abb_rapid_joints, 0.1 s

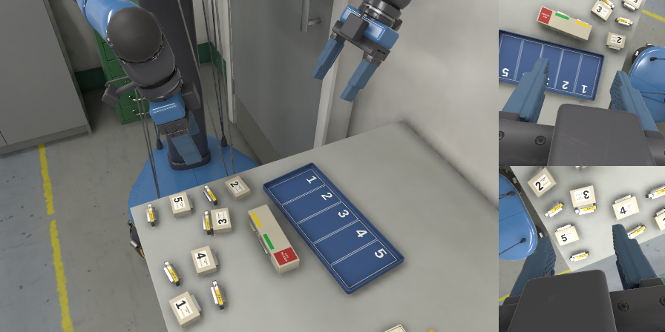R joints -9 30 75 14 -100 -68, 613 -74 249, 4 25 -97, 98 -18 -1, 63. L joints 11 29 84 36 -107 -72, 619 193 321, 14 -54 -83, -96 -27 1, 68. Torso joints 831. Camera 1178 -143 769, -66 21 -72, 31 95 -1
T_ROB_R: MoveAbsJ [-9.3,30.2,74.6,14.1,-99.8,-67.5], vmax, fine, tool0;
T_ROB_R: g_MoveTo 63.0;
T_ROB_L: MoveAbsJ [10.9,29.3,83.7,35.7,-106.9,-72.5], vmax, fine, tool0;
T_ROB_L: g_MoveTo 68.0;
Set_torso [831.0];

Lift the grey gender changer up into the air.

T_ROB_R: MoveAbsJ [-9.6,30.8,73.8,14.7,-99.8,-69.2], vmax, fine, tool0;
T_ROB_L: MoveAbsJ [11.0,29.9,83.0,36.5,-107.0,-74.2], vmax, fine, tool0;
